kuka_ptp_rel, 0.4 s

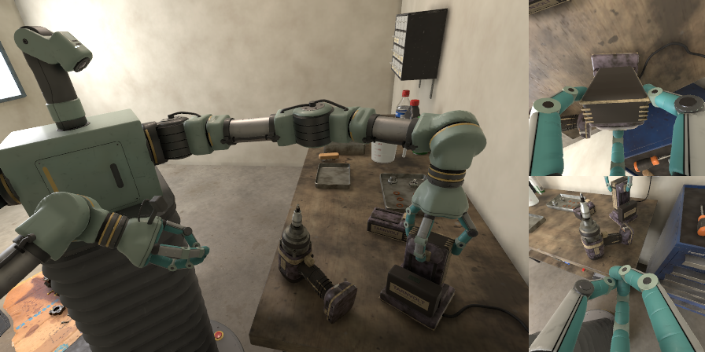R joints 76 14 -80 137 -160 82 -25, 349 151 213, 27 76 -59, 65 -60 -47, 2, tips 0 -1 144, 11 -10 144, 9 6 138. L joints 96 53 -99 36 -115 110 -11, 553 582 156, 2 -8 -100, 75 66 -4, 78, tips 0 47 146, 40 -30 146, -39 -20 147. Torso joints 423. Camera 803 83 596, -79 40 -45, 50 86 -11

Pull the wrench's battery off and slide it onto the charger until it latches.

R: GRIP(0.0)
R: SET_index({index_x -0.2, index_y -1.0, index_z -0.7})
L: PTP_REL {A1 -0.11, A2 0.20, A3 0.05, A4 0.34, A5 0.07, A6 -0.18, A7 0.23}
L: GRIP(63.8)
